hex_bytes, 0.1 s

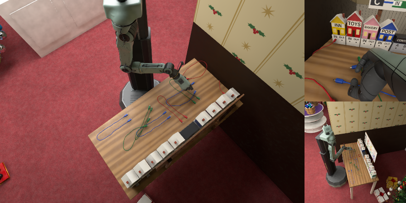R 249 1437 738, 42 87 25, 50 1 -87, 10, tips 22 36 129, 24 77 131, 8 53 90, -13 48 80. Base. Camera 1485, -4 92 38, 100 4 0

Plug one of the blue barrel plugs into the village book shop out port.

81980283F800800800EA3800800800800800800800800800800800800800800800
